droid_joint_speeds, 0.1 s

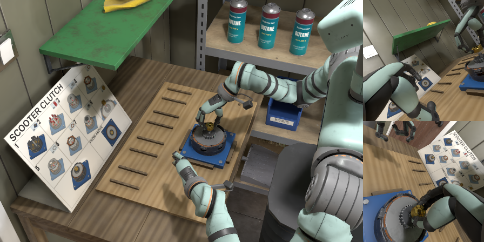R joints 20 31 -18 129 68 -109 49, 410 -151 118, 0 0 -100, 87 50 0, 19, tips 13 22 104, 20 54 105, 5 54 105. L joints 14 37 -36 122 25 -33 43, 430 52 116, 36 -54 -76, -72 36 -60, 33, tips 13 -8 92, 13 -70 92, 6 -37 62. Torso joints 277. Base. Camera 155 795 1043, 26 -69 -68, -94 -35 0

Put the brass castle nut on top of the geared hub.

[-0.01, 0.00, -0.03, -0.10, 0.00, 0.04, -0.05, 0.92, -0.009, -0.031, 0.010, 0.000, 0.010, 0.010, -0.002, 0.010, 0.010, 0.00, 0.00, 0.00, 0.00, 0.00, 0.00, 0.00, 0.59, 0.000, 0.000, 0.000, 0.000, 0.000, 0.000, 0.000, 0.000, 0.000, 0.000, 0.000, 0.000, 0.00]
